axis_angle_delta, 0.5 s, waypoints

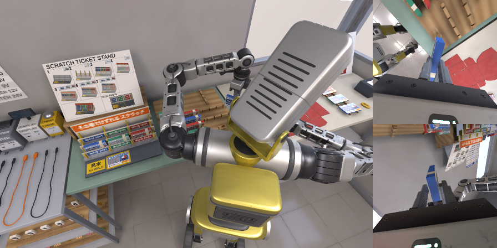R 402 -32 233, 37 93 0, -93 37 0, 35. L 423 15 266, 0 -1 -100, 93 -37 1, 17. Base. Camera -286 97 852, 64 16 -75, 20 -98 -3

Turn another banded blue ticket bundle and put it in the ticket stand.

right position: -1.2 -3.1 0.0; rotation: 0.03 -0.45 0.89 0.2; gripper: 3.4
left position: 0.0 0.0 0.0; rotation: 0.30 0.26 0.92 0.8; gripper: 0.0
base: 0.0 0.0 0.0
